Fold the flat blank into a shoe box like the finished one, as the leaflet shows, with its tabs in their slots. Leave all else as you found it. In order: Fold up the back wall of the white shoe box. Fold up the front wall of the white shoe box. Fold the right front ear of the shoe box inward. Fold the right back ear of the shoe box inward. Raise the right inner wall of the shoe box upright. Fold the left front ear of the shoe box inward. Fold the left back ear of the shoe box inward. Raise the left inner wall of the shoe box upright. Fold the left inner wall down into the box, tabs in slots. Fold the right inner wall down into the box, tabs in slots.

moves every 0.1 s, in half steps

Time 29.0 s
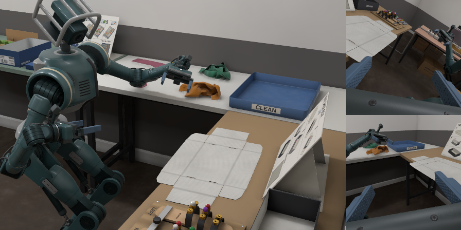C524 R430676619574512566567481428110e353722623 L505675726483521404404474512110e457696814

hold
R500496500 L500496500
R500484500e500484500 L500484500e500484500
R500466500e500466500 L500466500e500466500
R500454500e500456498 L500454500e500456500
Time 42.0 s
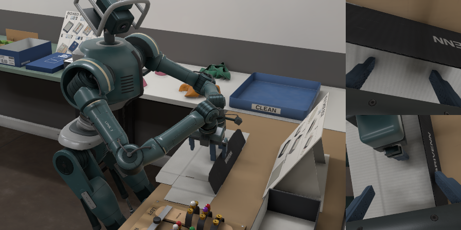C524 R536699618508591542594507467110e472679563 L549715643508600497465500407099e538670719

R477526511
R484524507
R494516504
hold
hold
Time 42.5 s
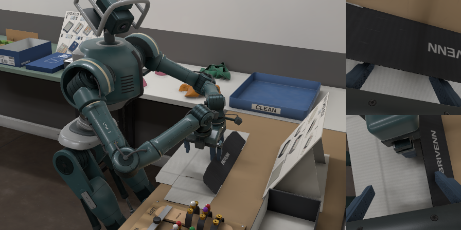C524 R533702620508591542594507467110e469682563 L549715643508600497465500407099e538670719

hold
hold
hold
hold
R514494495 L504534500
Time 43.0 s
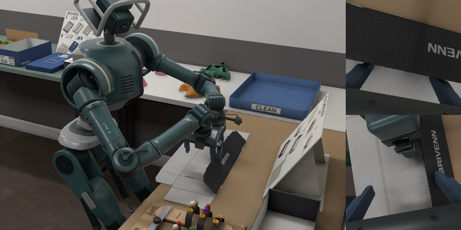C524 R533702620508591542594507467110e469682563 L549715643508600497465500407099e538670719

R529482487 L502534500
R545476480
R555478476
R567486473
R569492471
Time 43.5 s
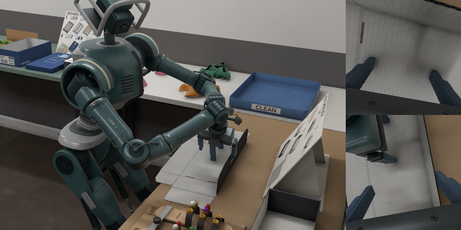C524 R547697614507590542594508468110e477675565 L549715643509600497465500407099e539670719

R553474478
R526452491500502498500
R481464511498504494500
R441492527498504494500e463530482
R420514537498502494500e449544484
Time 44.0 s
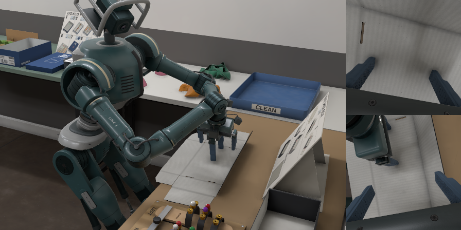C524 R543690616511591541594504465110e478673564 L549715643509600497465500407099e538670719

R418520536498502494500e445542484
R416530534498504494500e443540485
R416536534498504496500
R419540532498502496500
R425546529496502494500
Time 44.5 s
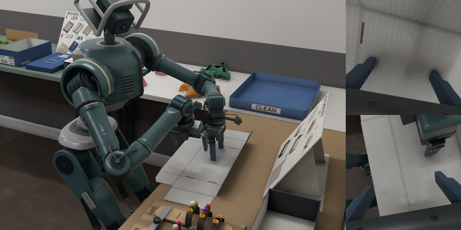C524 R519698625519591538592496462110e463683560 L549715643509600497465500407099e538670719

R443558520495506488500
R466566511495508484500
R482560505497504488500
R494546502498502496500
R500534498
